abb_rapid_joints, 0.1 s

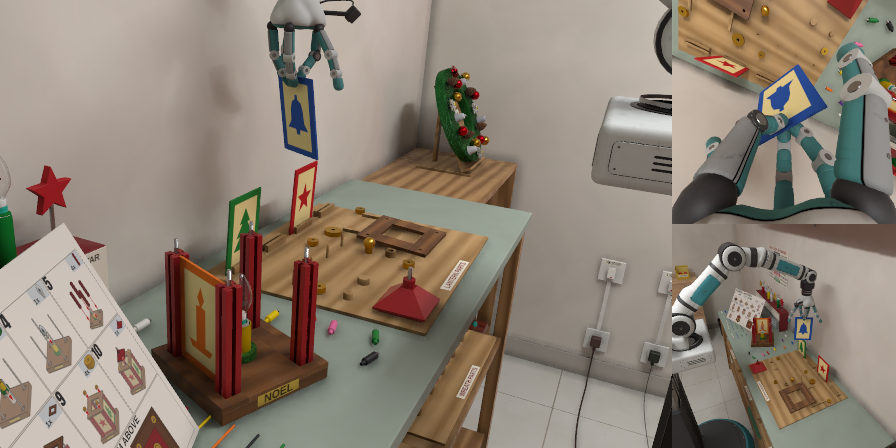R joints 0 40 73 1 68 -62, 703 6 370, -1 1 -100, 47 88 1, 1, tips 0 -5 145, 89 -29 145, 5 8 148, -6 8 148, -95 -31 143. Torso joints 830. Base. Camera 154 1086 526, 36 -87 -34, -91 -40 6
MoveAbsJ [-0.2,39.7,73.1,0.9,67.8,-62.2], vmax, fine, tool0;
g_MoveTo 0.6;
Set_thumb [0.0,-5.1,144.8];
Set_index [89.3,-28.9,145.2];
Set_middle [5.3,8.1,147.8];
Set_ring [-5.9,8.3,148.0];
Set_little [-94.5,-30.9,143.4];
Set_torso [830.0];
Set_base [0.0,0.0,0.0];

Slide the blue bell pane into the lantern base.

MoveAbsJ [-5.6,38.9,74.4,1.4,68.2,-73.0], vmax, fine, tool0;
g_MoveTo 18.5;
Set_thumb [-1.0,17.9,126.8];
Set_index [89.0,-28.7,145.4];
Set_middle [-11.2,-15.4,127.3];
Set_ring [9.1,-11.3,131.7];
Set_little [-98.7,-31.9,140.3];
Set_base [0.0,-0.2,0.0];
